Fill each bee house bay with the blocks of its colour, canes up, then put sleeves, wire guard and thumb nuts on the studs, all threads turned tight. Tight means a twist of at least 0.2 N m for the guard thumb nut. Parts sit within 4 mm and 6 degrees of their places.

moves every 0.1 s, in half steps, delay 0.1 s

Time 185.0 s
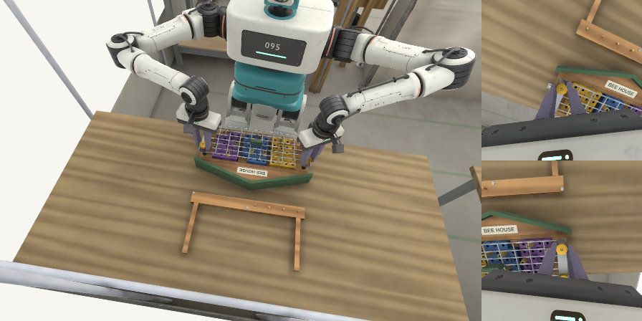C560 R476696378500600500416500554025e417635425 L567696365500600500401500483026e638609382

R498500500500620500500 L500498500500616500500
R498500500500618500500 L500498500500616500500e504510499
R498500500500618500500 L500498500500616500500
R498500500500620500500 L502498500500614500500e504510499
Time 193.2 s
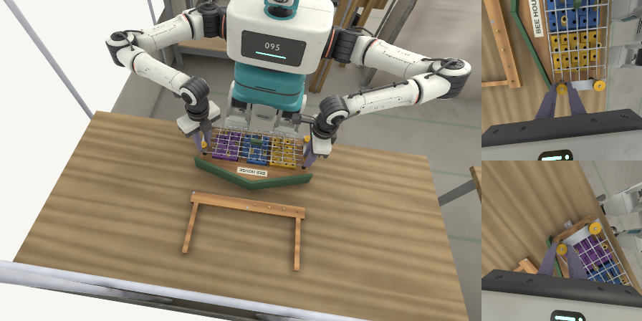C560 R476696378500600500589500545025e417633425 L567696365500600500531500595026e640615381

R498502500500616500500 L502500498498616500500
R498502500500616500500 L502500498498616500500
R498502500500618500500 L502500498498616500500e500506500
R498502500500618500500 L500500498498616500500
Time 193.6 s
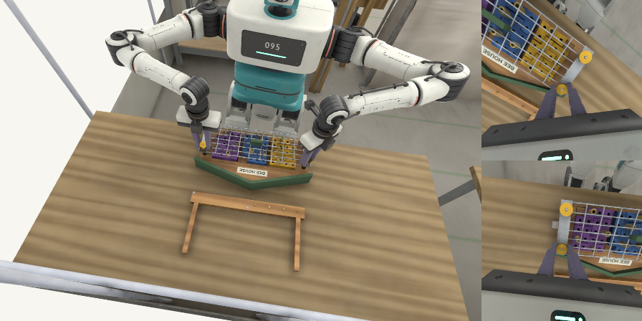C560 R476696378500600500596500471025e417633425 L567696365500600500588500548026e640617381

R498502500500616498500e500494502 L500500498498618500500
R500502500500616498500 L500500498500618500500
R500502500500618500510 L500500498500616500510e502502500
R500502500500618500500 L500500498500616500509
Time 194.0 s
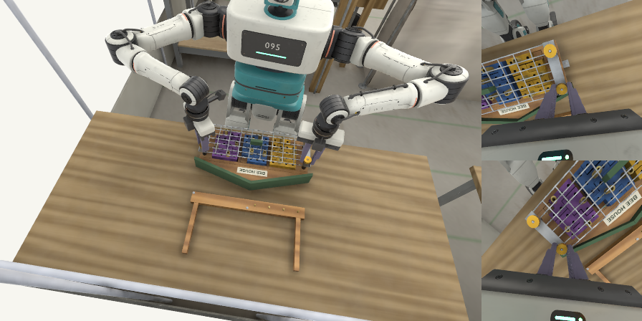C560 R476696378500600500539500408025e417632425 L567697365500600500593500463026e640619381

R500502500500610500500 L500500498500608500500
R500502500500568500500 L498500498500568500500
R500500500500524500500
L500500500500504500500
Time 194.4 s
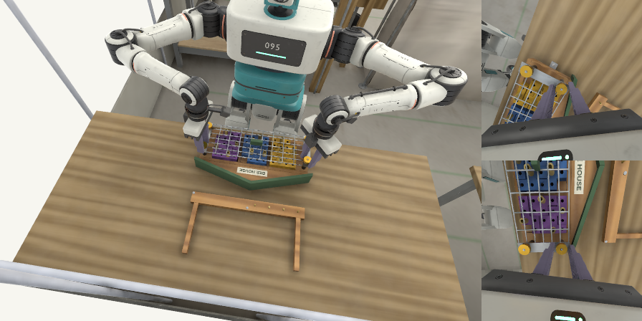C560 R475696378500600500466500406035e417632425 L567697365500600500544500410035e640620380

hold
hold
hold
R500500500500450500500 L500500502500450500500e500492502
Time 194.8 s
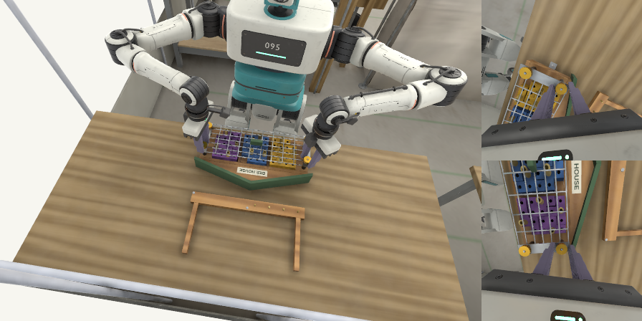C560 R475696378500600500466500406035e417632425 L567696365500600500543500410035e640620380

R500500500500402500500e502496498 L500500502500402500500
R500500500500384500500 L500500500500384500500
R500500500500384500500 L500500500500384500500
R500500500500384500500 L500500500500382500500e500490502
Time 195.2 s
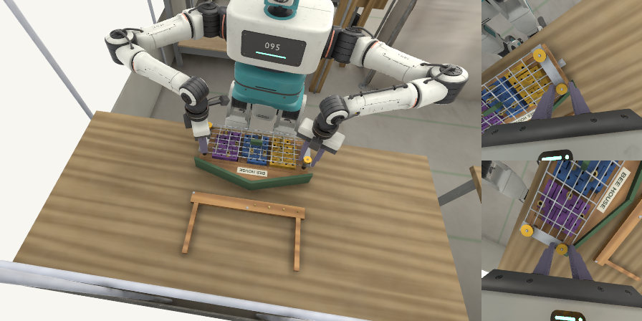C560 R475696378500600500533500406035e417632425 L567697365500600500591500458035e640619381

R500500500500382500500 L500500500500382500500
R500500500500382500500 L500500500500384500500
R500500500500384500500 L500500500500384500500e498488502
R500498500500384500500 L500500500500382500500
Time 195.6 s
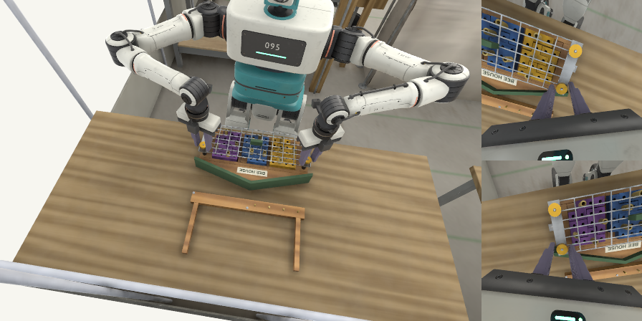C560 R475696378500600500597500475035e417633425 L568697365500600500585500552035e640617381

R500500500500382500500 L500500500500382500500
R500500500500382500500e500498502 L500500500500384500500e496488501
R500500500500382500500 L500500500500384500500
R500500500500384500500 L500500500500382500500
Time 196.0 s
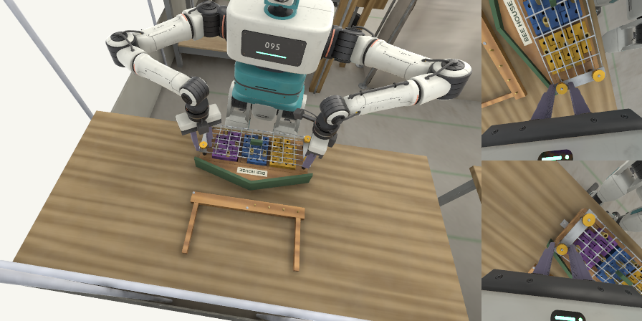C560 R475696378500600500580500559035e417634425 L567696365500600500514500599035e640614381

R500500500500384498500 L500500500500382500500e494490501
R500500500500382498500 L500500500500384500500
R500500500500382500500 L498500500500384500500e496488501
R500500500500384500500 L500500500502382500500
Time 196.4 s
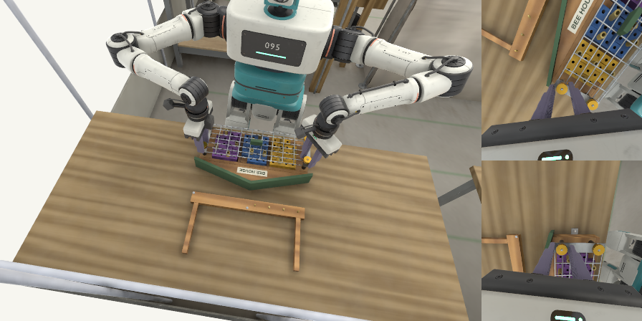C560 R475696378500600500505500600035e417635425 L567697365500600500433500574035e639612382

R500500500500384500500e500498500 L500500500500382500500e497484504
R500500500500382500500 L500500500500384500500
R500500500500382500500 L500498500500384500500e497484504
R500500498500384500500 L500500500500382502500
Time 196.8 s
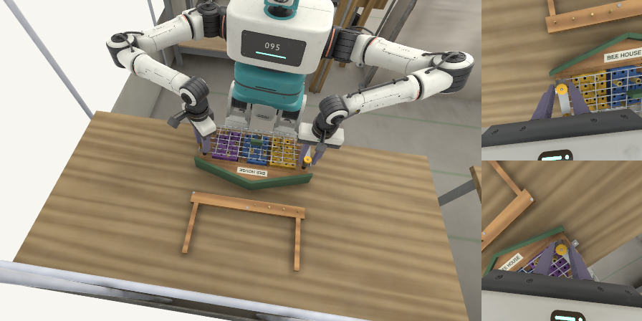C560 R475696378500600500427500568035e417635425 L567696365500600500400500495035e638609382

R500500500500384500500 L500500500500382502500e499486506
R500500500500382500500 L500500500500384500500
R500500500500382500465 L500500500502384500465e493484503
R500500500500384500500 L500500500500382500500
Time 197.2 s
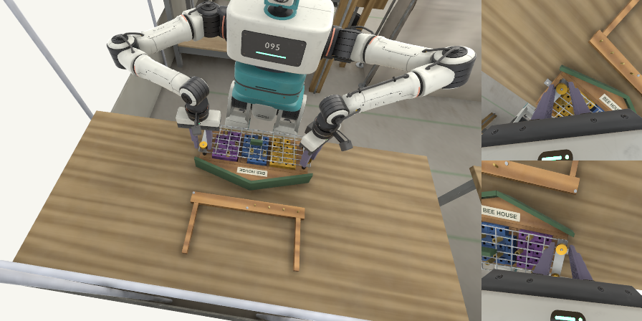C560 R475696378500600500401500487035e417636425 L567696365500600500440500420035e637606383

R500500500500392500500 L500500500500390500500
R500500500500432500500 L500500502500432500500
R500500500500474500500
hold
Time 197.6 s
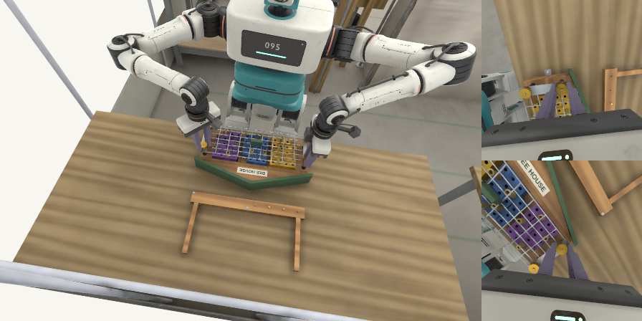C560 R476696378500600500421500439025e417636425 L567696365500600500488500401025e636605383

L500500500500500502500
hold
hold
R498500500500550500500e498492502 L500500500500550500500e498500500
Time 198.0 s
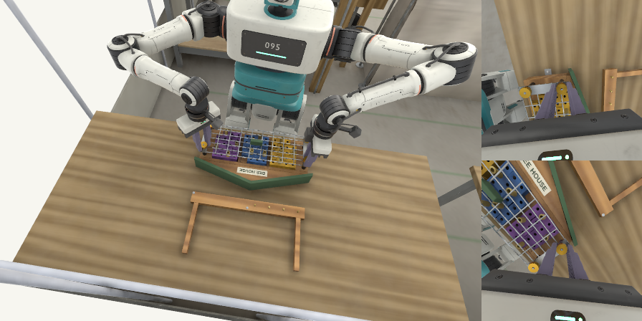C560 R476696378500600500421500438025e417636425 L567696365500600500489500401025e637605384

R498500500500598500500 L500500500498598500500
R498500500500616500500 L500500500498614500500
R498500500500618500500 L500500500500616500500e505514497
R498500500500620500500 L500500500500618500500
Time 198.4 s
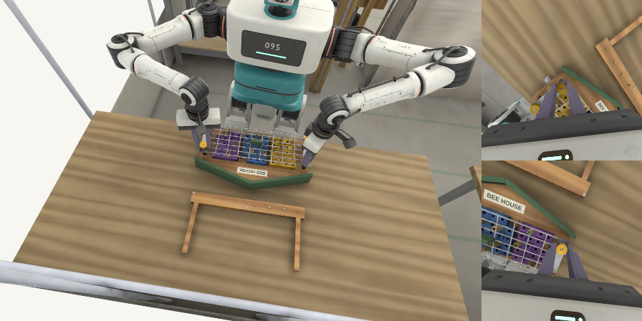C560 R476696378500600500401500513025e417636425 L567696365500600500421500438025e637608383

R498500500500620500500 L500500500500618500500
R498500500500618500500e500492500 L500500500500616500500e503512496
R498500500500618500500 L500498500500616500500
R498500500500618500500 L500498500498618500500
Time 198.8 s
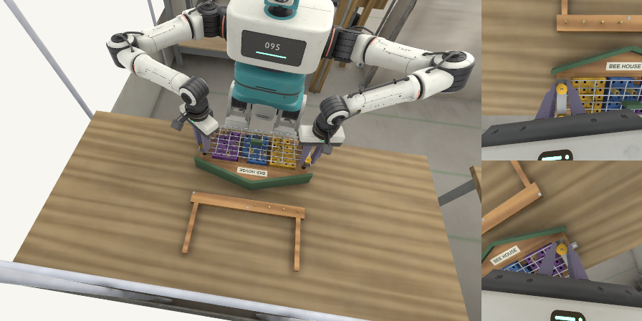C560 R476696378500600500447501585025e417635425 L567697365500600500402500521025e638611382

R498500500502618500500 L500498500498618500500e502510498
R498500500502618500500 L500498500500616500500
R498500500500618502500 L500498500500616500500e498508498
R498500500500620502500 L500498500498618500500
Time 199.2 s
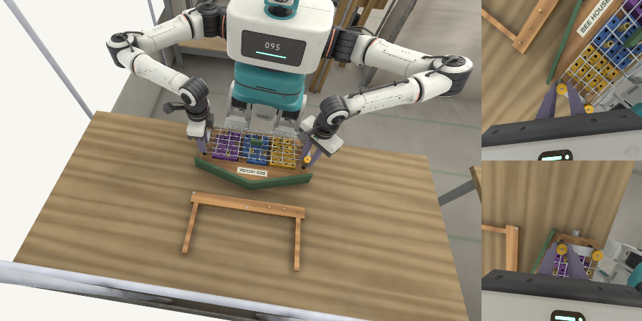C560 R476696378500600500531500595025e417635425 L567697365500600500454500589025e639613382

R498500500500618500500e500492500 L500498500498618500500e504506501
R498500500500618500500 L500498500498618500500
R498500500500618500500 L500498500498616500500
R498500500500618500500 L500498500498616500500e500508498
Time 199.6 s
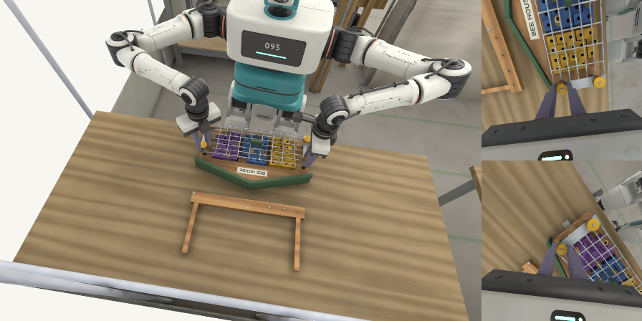C560 R476696378500600500593500536025e417634425 L567697365500600500539500592025e640616381

R498500500500616500500 L500498500498618500500
R498500500500616500500 L500498500498618500500
R498500500500618500500 L500498500500618500500e502502500
R498500500500618500500 L500498500500618500500
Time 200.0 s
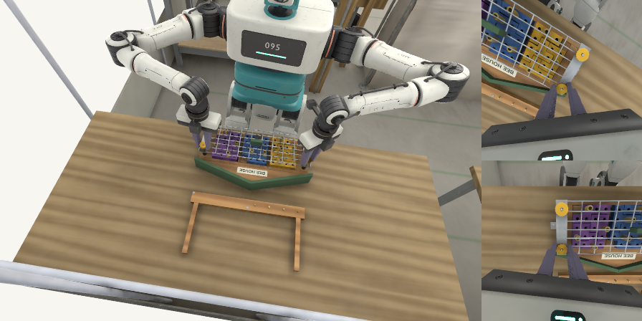C560 R476696378500600500587500451025e417634425 L567697365500600500596500529027e640617381

R498500500500618500500e502492498 L500498500500618500500
R498500500500618500500 L500498500500618500500
R498500500500618500510 L500498500500620500500
R498500500500618500500 L500500500500620500500e502506500
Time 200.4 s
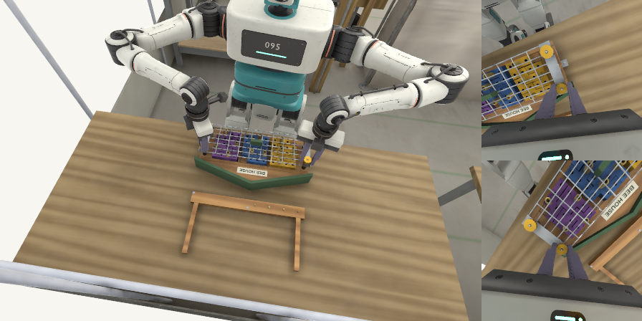C560 R476696378500600500517500402025e417633425 L567696365500600500583500445027e640619380

R498500500500608500500e502494498 L500500500500610500500
R498500500500568500500 L500500500500570500500
L500500500500526500500
hold
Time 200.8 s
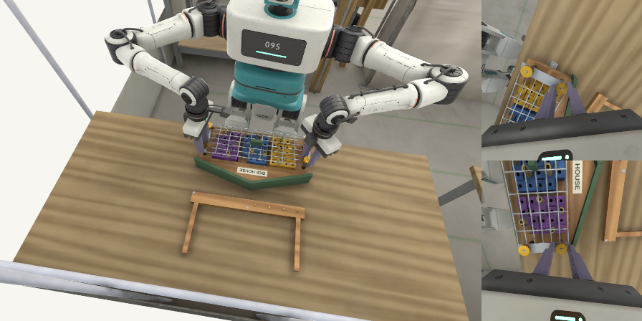C560 R475696378500600499466499406035e417632425 L567696365500600500545500411026e640619380

R502500500500500500500
hold
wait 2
R500500500502452500500 L500500500500502500511
R500500500500402500500
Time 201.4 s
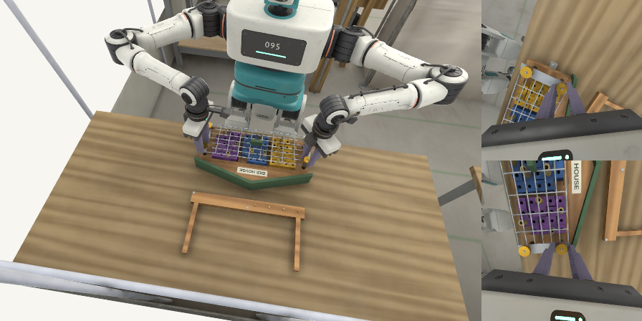C560 R475696378500600499466499406035e417632425 L567696365500600500544500410026e640619380

R500500500500384498500
R500500500500384500500
R500500500500384500500e500500500
R500500502500382500500
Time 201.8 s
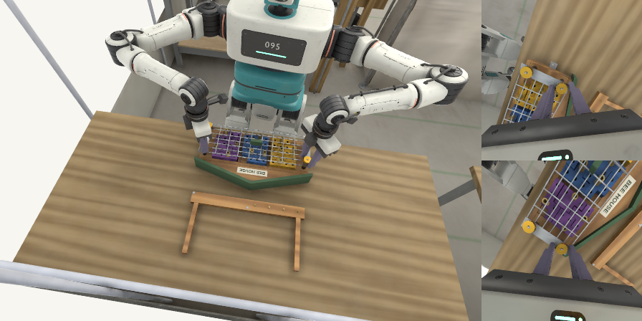C560 R475696378500600500543500409035e417633425 L567696365500600500544500410037e640619380

R500500500500382500500 L500494500
R500500500500384500500 L502486498500496500500
R500500500500384500500e500500500 L511476498500484500500
R500500500500382500500 L519468497500472500500
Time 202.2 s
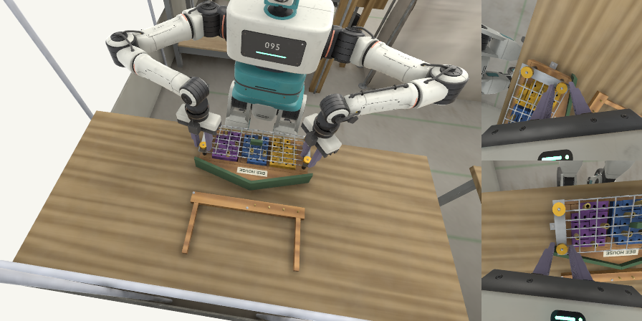C560 R475696378500600500597500475035e417634425 L568695365500600500545500411037e641619381

R500500500500382498500 L531462497500456500500
R500500500500384498500 L543460495500440500540
R500500500498384500500e500498502 L552458494500430500540
R502500500498382500500 L554458493500424500540e536494538
